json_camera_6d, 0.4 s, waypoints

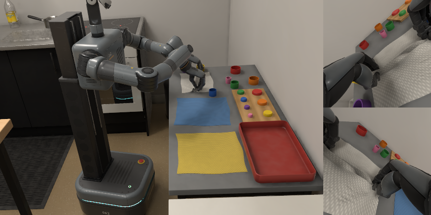R 201 -114 1752, 9 85 51, 100 -6 -8, 0, tips 17 37 122, 24 50 125, 6 49 126, -13 48 121. L 194 -205 1912, 7 85 52, -100 5 6, 2, tips 19 -51 115, 25 -64 123, 6 -74 122, -15 -75 121. Base. Camera 829, -7 -86 -51
{"right": {"position": [0.201, -0.114, 1.752], "rotation": [0.034, -0.516, 0.856, 0.995, -0.062, -0.077], "gripper": 0.000, "thumb": [0.017, 0.037, 0.122], "index": [0.024, 0.050, 0.125], "middle": [0.006, 0.049, 0.126], "ring": [-0.013, 0.048, 0.121]}, "left": {"position": [0.194, -0.205, 1.912], "rotation": [-0.021, 0.518, -0.855, -0.997, 0.052, 0.056], "gripper": 0.002, "thumb": [0.019, -0.051, 0.115], "index": [0.025, -0.064, 0.123], "middle": [0.006, -0.074, 0.122], "ring": [-0.015, -0.075, 0.121]}, "base": [0.000, 0.000, 0.000]}

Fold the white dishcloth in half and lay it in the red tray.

{"right": {"position": [0.199, -0.112, 1.753], "rotation": [0.031, -0.511, 0.859, 0.996, -0.057, -0.070], "gripper": 0.000, "thumb": [0.022, 0.072, 0.104], "index": [0.022, 0.026, 0.113], "middle": [0.006, 0.036, 0.118], "ring": [-0.013, 0.048, 0.120]}, "left": {"position": [0.195, -0.203, 1.914], "rotation": [-0.021, 0.518, -0.855, -0.997, 0.048, 0.054], "gripper": 0.000, "thumb": [0.021, -0.065, 0.108], "index": [0.023, -0.045, 0.117], "middle": [0.006, -0.063, 0.121], "ring": [-0.015, -0.065, 0.121]}, "base": [0.000, 0.000, 0.000]}
